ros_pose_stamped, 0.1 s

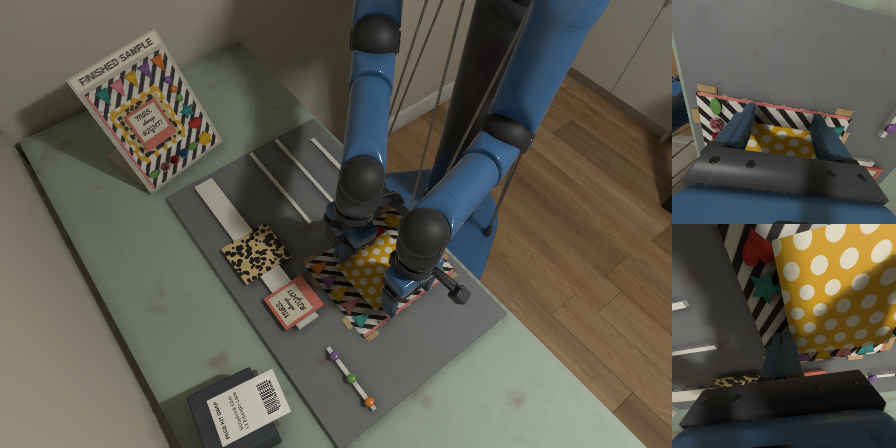R 480 184 841, 14 -3 -99, 0 100 -3, 2. L 439 330 843, 0 1 -100, 100 1 0, 76. Base. Camera 768 560 1692, -32 -43 -84, -81 59 0
right_pose: {position: {x: 0.4797, y: 0.1841, z: 0.8405}, orientation: {x: 0.000, y: 0.997, z: -0.016, w: 0.070}}
right_gripper: {position: 0.0022}
left_pose: {position: {x: 0.4388, y: 0.3296, z: 0.8429}, orientation: {x: -0.704, y: -0.710, z: -0.005, w: 0.002}}
left_gripper: {position: 0.0765}
base: {forward: 0.0000, left: 0.0000, turn_left: 0.000}

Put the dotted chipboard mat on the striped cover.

right_pose: {position: {x: 0.4739, y: 0.1994, z: 0.8382}, orientation: {x: -0.002, y: 0.998, z: -0.002, w: 0.071}}
right_gripper: {position: 0.0069}
left_pose: {position: {x: 0.4341, y: 0.3334, z: 0.8375}, orientation: {x: -0.707, y: -0.707, z: 0.000, w: 0.000}}
base: {forward: 0.0001, left: 0.0001, turn_left: 0.000}
